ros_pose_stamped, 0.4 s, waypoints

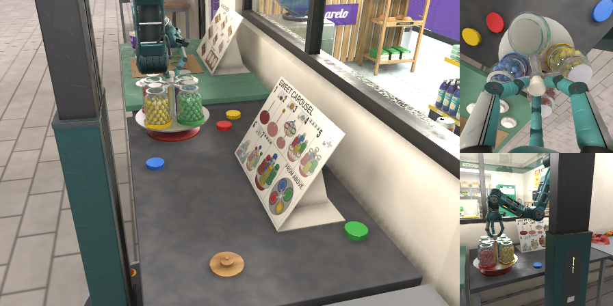R 135 365 226, 0 0 -100, -99 -12 0, 28, tips 0 -22 152, 20 12 153, -19 11 152. Base. Camera 66 -1091 706, 17 86 -49, 98 -19 1
pose: {position: {x: 0.1354, y: 0.3649, z: 0.2256}, orientation: {x: -0.748, y: 0.664, z: -0.001, w: 0.001}}
gripper: {position: 0.0278}
thumb: {thumb_x: 0.0000, thumb_y: -0.0215, thumb_z: 0.1523}
index: {index_x: 0.0203, index_y: 0.0117, index_z: 0.1526}
middle: {middle_x: -0.0188, middle_y: 0.0108, middle_z: 0.1524}
base: {forward: 0.0000, left: 0.0000, turn_left: 0.000}

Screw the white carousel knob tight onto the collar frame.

pose: {position: {x: 0.1346, y: 0.3644, z: 0.2259}, orientation: {x: -0.749, y: 0.663, z: 0.000, w: 0.001}}
gripper: {position: 0.0402}
thumb: {thumb_x: 0.0000, thumb_y: -0.0282, thumb_z: 0.1523}
index: {index_x: 0.0243, index_y: 0.0143, index_z: 0.1525}
middle: {middle_x: -0.0248, middle_y: 0.0145, middle_z: 0.1523}
base: {forward: -0.0001, left: 0.0000, turn_left: 0.000}
